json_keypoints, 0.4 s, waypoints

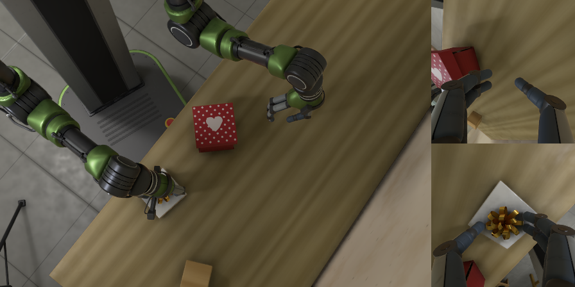R 484 -41 36, 0 0 -100, -58 -81 0, 65, tips 0 -41 146, 12 41 147, -12 41 147. L 494 341 92, -10 -40 -91, 58 72 -38, 38, tips 0 29 145, 12 -27 146, -12 -27 146. Base. Camera 715 -26 1281, -21 14 -97, 54 84 1
{"right": {"points": [483.9, -40.5, 155.6, 508.5, -5.7, 35.6, 458.9, -75.3, 35.7], "thumb": [0.0, -41.5, 145.7], "index": [11.5, 41.2, 146.6], "middle": [-11.5, 40.9, 146.6]}, "left": {"points": [505.7, 388.6, 201.2, 510.7, 362.0, 80.7, 476.7, 320.2, 102.6], "thumb": [0.0, 28.7, 145.0], "index": [11.5, -26.5, 146.3], "middle": [-11.5, -26.6, 146.3]}, "base": [0.0, 0.0, 0.000]}

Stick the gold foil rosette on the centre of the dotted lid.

{"right": {"points": [483.9, -40.5, 155.8, 502.0, -14.9, 35.8, 465.5, -66.1, 35.8], "thumb": [0.0, -31.8, 144.4], "index": [11.5, 32.9, 145.6], "middle": [-11.5, 32.4, 145.7]}, "left": {"points": [505.8, 388.5, 201.2, 510.8, 361.8, 80.7, 476.8, 320.1, 102.6], "index": [11.5, -25.8, 146.2], "middle": [-11.5, -25.9, 146.2]}}
